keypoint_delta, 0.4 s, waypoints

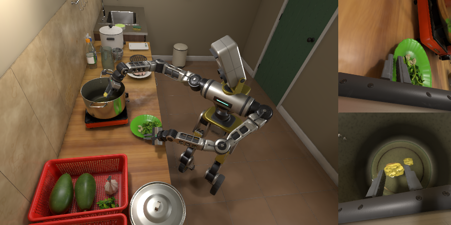R -335 828 1022, -50 84 -21, -40 0 92, 42. L -66 1008 830, -77 54 34, -5 -58 81, 9. Camera 1844, 6 68 73, 100 -9 0

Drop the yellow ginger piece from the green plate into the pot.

R500501500511500474489500526 L500500500499501500499501500
